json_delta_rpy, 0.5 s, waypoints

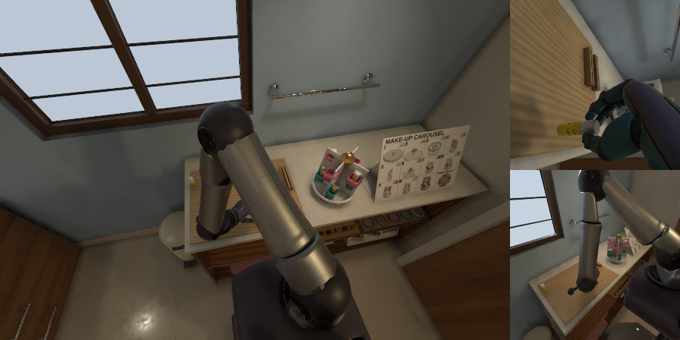R 368 76 100, -10 -51 -85, 87 -46 18, 15, tips 15 32 124, 23 62 125, 6 62 125, -10 42 57, -22 41 53. Base. Head -11 52. Camera 16 141 853, 60 -12 -79, -20 -98 0

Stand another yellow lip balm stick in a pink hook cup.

{"arm": {"position": {"x": 44.2, "y": -172.0, "z": 119.6}, "rotation": {"roll": -1.1, "pitch": 1.4, "yaw": -5.7}, "grip": 0.00, "thumb": {"thumb_x": 1.1, "thumb_y": 4.9, "thumb_z": -1.2}, "index": {"index_x": -0.5, "index_y": -3.4, "index_z": -0.9}, "middle": {"middle_x": 0.0, "middle_y": -1.7, "middle_z": -0.5}, "ring": {"ring_x": -0.1, "ring_y": 0.2, "ring_z": -0.1}, "little": {"little_x": 0.3, "little_y": 0.0, "little_z": 0.0}}, "head": {"pan": 0.2, "tilt": 0.0}}
